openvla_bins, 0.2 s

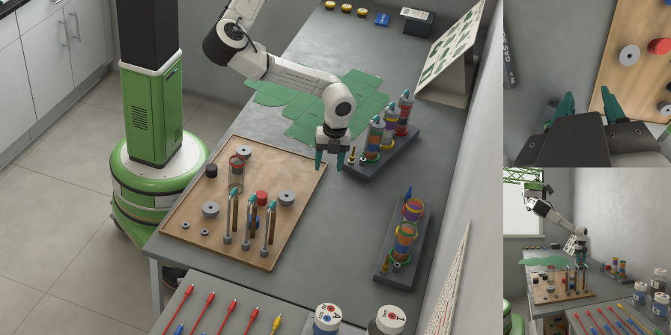R 223 -7 1861, -5 76 65, -100 -5 -2, 52. Base. Camera 2121, 6 -76 -65

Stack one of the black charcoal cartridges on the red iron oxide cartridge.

86 118 139 126 142 139 142 128 128 128
